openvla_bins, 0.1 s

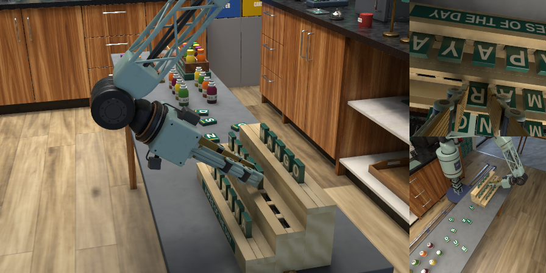R 95 79 1128, 82 43 39, -23 -37 90, 35. Camera 642, -2 -92 -39

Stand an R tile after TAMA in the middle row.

128 130 129 128 128 128 0
